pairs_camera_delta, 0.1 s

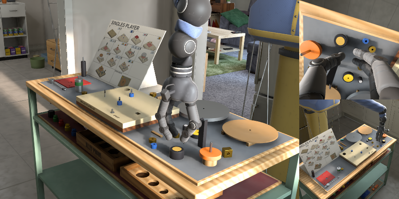R 82 100 1054, -2 94 34, -76 -24 60, 21, tips 0 -22 177, 15 21 178, -15 21 178. Base. Camera 500, 3 -94 -33

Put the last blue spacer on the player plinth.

position x=-2 y=-3 z=-1 rotation rx=+0.0 ry=-1.2 rz=-0.4 grip=+1 thumb thumb_x=+0 thumb_y=+0 thumb_z=+0 index index_x=+0 index_y=+0 index_z=+0 middle middle_x=+0 middle_y=+0 middle_z=+0 | base forward=+0 left=+0 turn_left=+0.0
